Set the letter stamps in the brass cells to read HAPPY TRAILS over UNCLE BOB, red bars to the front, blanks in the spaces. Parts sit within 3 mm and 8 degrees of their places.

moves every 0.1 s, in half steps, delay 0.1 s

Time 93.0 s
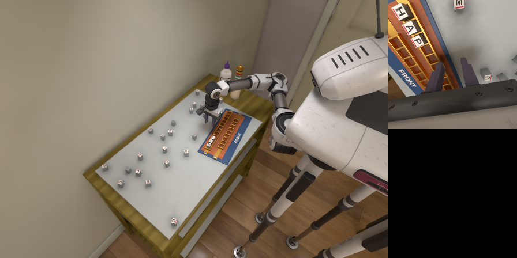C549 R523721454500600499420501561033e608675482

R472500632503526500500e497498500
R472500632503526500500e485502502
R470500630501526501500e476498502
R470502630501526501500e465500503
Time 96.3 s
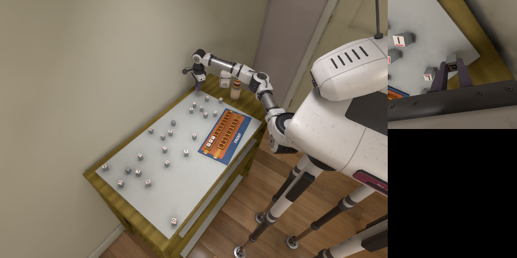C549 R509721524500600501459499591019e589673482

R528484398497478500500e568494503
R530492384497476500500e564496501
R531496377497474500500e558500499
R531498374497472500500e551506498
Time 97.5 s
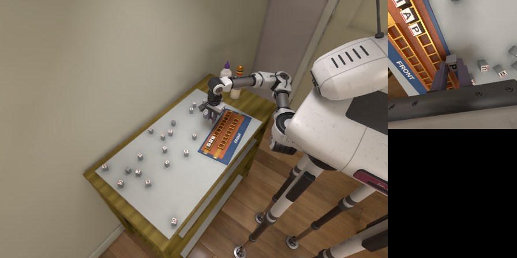C549 R528718452500600501418499557019e611673481

R514516440497486500500
R510514463499492499500
R503508481
hold
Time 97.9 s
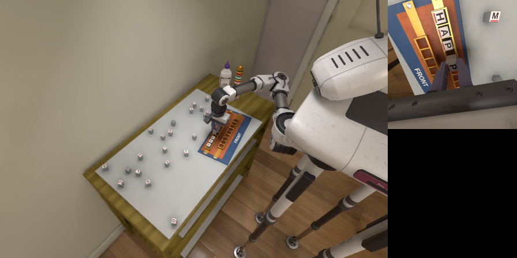C549 R531721438500600500412500548019e609674481

hold
hold
R500510500
R501520501500498500500
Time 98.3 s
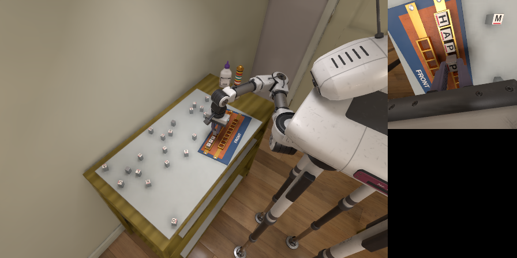C549 R531722437500600500412500548019e608675481

R501524501
R499520501
R500518500
R500518500
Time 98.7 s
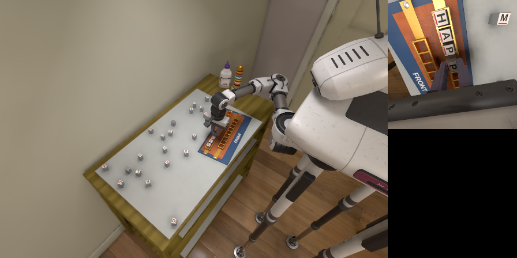C549 R531727438500600500412500547019e609677482

R500516500
R500514500
R500510500
R500508500500500500514
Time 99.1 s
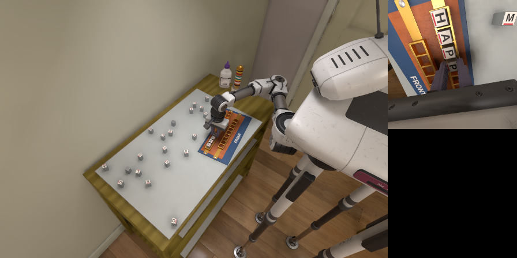C549 R531730438500600500412500547019e609679482

hold
R500502500
hold
hold
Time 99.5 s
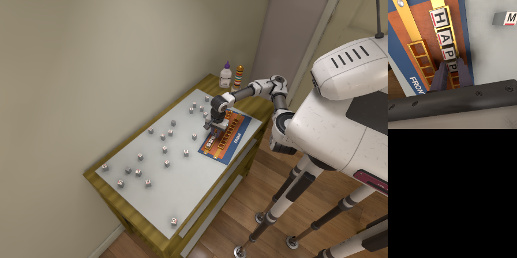C549 R531730438500600500412500547033e609680482

hold
R500498500
R500484500
R500470500500502500500e500480500
R500466506500512500500e504472498
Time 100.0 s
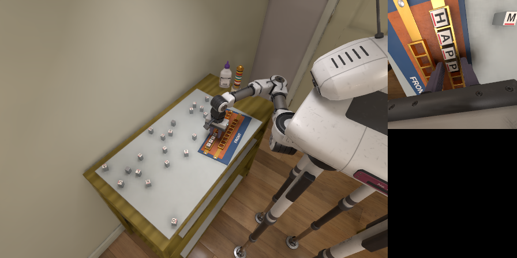C549 R531728438500600500412500547033e609678482

R502468513500524500500
R501476523500540500500
R500486530500556500500
R502494537500572500500
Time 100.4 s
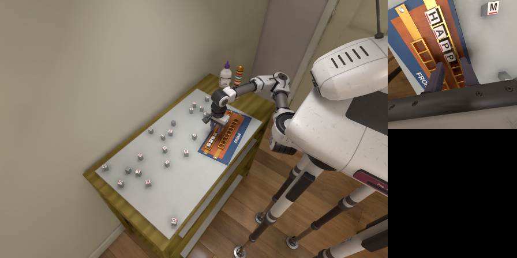C549 R532722441500600500425500566033e612673481

R502496542500582500500e527482495
R502498545500584500500e525478493
R502498545500586500500e525480493
R502500545500586500500e522486493
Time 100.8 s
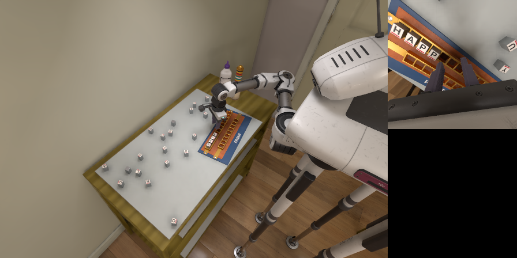C549 R532721450500600500476500597033e617670480

R502500545500586500500e520486493
R502500545500586500500e517484494
R502500545500586500500e514484494
R502500545500586500500e514484494
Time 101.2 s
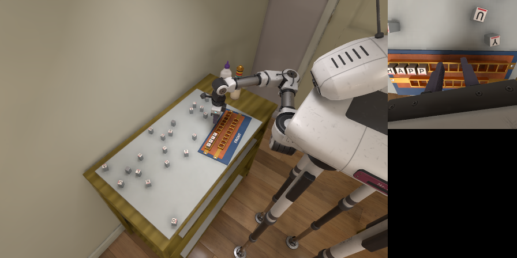C549 R533721460500600499540500592033e621666478

R502500545500586500500e511484494
R502500545500586500500e508482494
R503500544500586500500
R503502544500586500500
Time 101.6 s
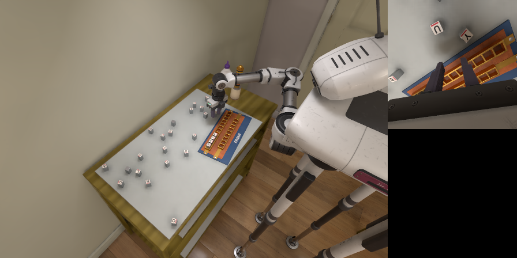C549 R533721470500600499587500548033e623663477

R503506544500584500500
R502510540501574499500e503488497
R501514531501560499500e501492499
R501514520501540501500e501498499
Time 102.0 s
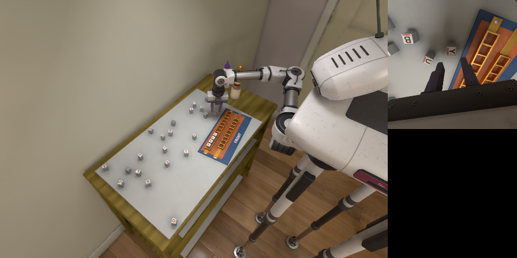C549 R534722478500600499600500497033e623662476

R499514513501524501500e503502500
R500508506500512500500
hold
hold
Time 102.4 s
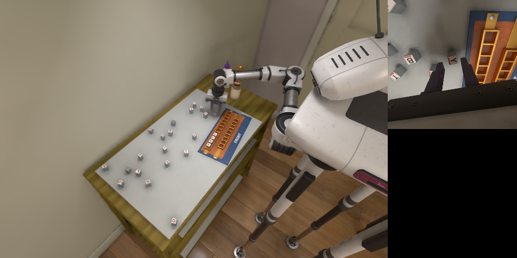C549 R534725481500600500597500475033e623662476

R500500500
R500502500
R500510500
R500520500
R500524500
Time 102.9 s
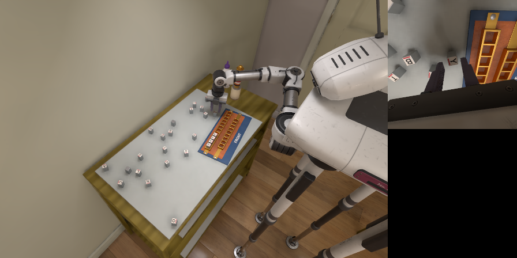C549 R534727481500600500597500476033e623663477

R500524500
R500520500
R500514500500500500467
R500506500
